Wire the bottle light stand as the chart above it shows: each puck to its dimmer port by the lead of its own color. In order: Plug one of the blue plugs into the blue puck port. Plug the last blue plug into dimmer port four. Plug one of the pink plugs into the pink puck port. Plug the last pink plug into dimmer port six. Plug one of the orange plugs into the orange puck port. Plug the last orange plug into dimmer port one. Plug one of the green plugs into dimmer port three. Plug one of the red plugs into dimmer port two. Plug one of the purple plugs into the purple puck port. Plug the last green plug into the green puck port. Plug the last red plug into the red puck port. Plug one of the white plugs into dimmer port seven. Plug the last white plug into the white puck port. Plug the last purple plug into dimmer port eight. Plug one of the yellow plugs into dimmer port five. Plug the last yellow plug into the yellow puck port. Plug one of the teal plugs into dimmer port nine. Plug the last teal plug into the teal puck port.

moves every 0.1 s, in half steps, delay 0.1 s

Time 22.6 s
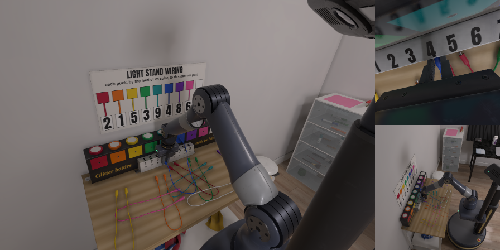C529 R479674454488598518584500554020e521559392

hold
R502490498
R503476495
R509464480500506500500
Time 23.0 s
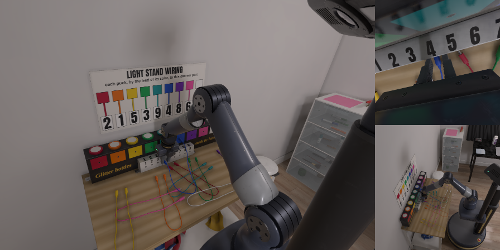C529 R479673453488598518584500554023e521558392

R520460461500516500500
R530464441500534500500
R539480423500558500500
R542492415498572498500
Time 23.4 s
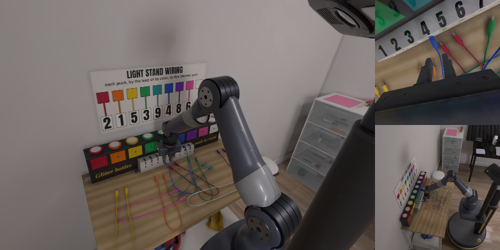C529 R484666443492598520593500536023e525550384

R540498415498578498500
R541502419500582500500
R539504421500580500500
R540504417498582500500
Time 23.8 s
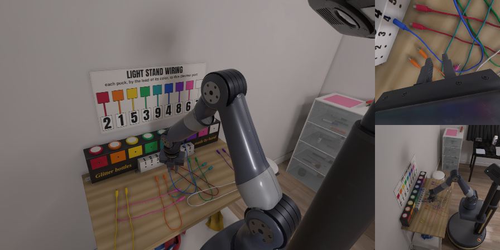C529 R493666425505598521597500477023e526543374

R540504415498580500500
R540506413498574500500
R537510420500560500500
R529514439500540500500
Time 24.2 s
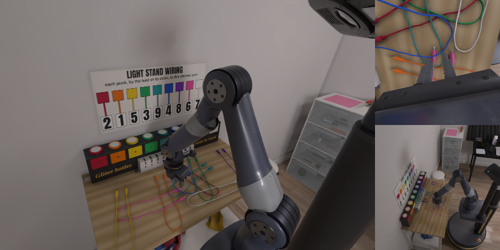C529 R501667406515598515570500429023e526539367

R515520465498516500500
R508518485498504500500
hold
hold
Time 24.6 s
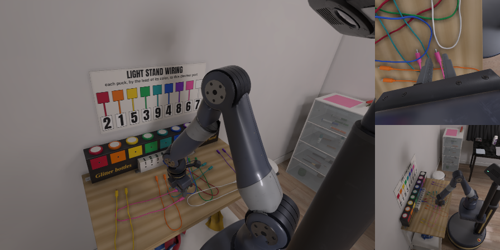C529 R504671399517598513560500420023e525539365

R500498500
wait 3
R500500500
hold
hold
R502500500
hold
R502502500500500500507
R500510500500498500500
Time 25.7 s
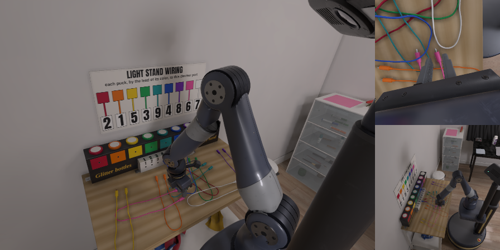C529 R503671399516598513561500420023e525539365

R498518500500496500500
R496528501500496500500
R498534500500496500500
R500532500
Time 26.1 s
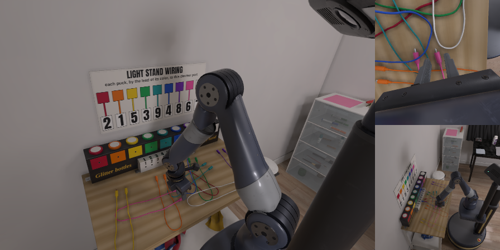C529 R502676399516598513563500422030e522541367

R502526500
R502514500
hold
R502502500500500500470
